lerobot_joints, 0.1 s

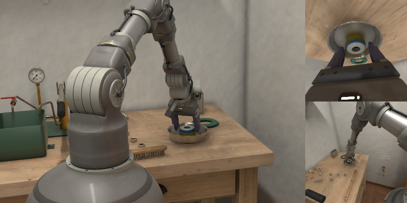R joints -9 55 1 92 -4 10 3, 642 107 52, 39 7 -92, -18 98 0, 72. Torso joints 239. Camera -741 -690 609, 79 54 -27, 56 -83 -4
{"j1.pos": -9.1, "j2.pos": 55.4, "j3.pos": 1.1, "j4.pos": 92.0, "j5.pos": -4.1, "j6.pos": 9.5, "j7.pos": 3.3, "grip.pos": 76, "t1.pos": 239.1}

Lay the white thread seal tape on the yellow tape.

{"j1.pos": -9.1, "j2.pos": 52.1, "j3.pos": 1.2, "j4.pos": 94.9, "j5.pos": -4.1, "j6.pos": 9.8, "j7.pos": 3.3, "grip.pos": 77, "t1.pos": 239.1}
